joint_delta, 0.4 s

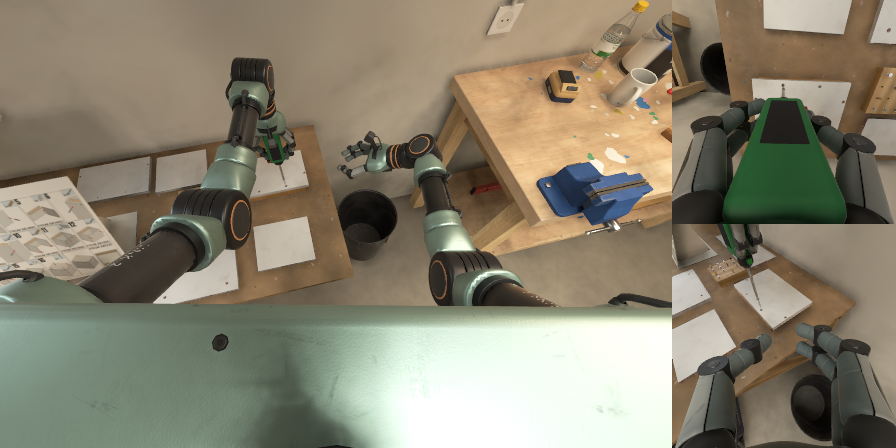R joints 24 -4 61 53 -67 9, 620 -22 176, 32 78 -55, 93 -38 0, 26, tips 0 -22 146, 12 21 146, -12 21 147. L joints 43 -7 55 -5 -99 -72, 623 173 205, -2 0 -100, -24 97 0, 35, tips 0 26 145, 12 -27 146, -12 -26 146. Torso joints 851. Base. Camera 117 1 830, 42 0 -91, 1 -100 0

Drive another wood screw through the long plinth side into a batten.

R499500501500500500501t500501499i500500500m500500500 L500500487500514501485t500458476i500534487m500535485 B500500500
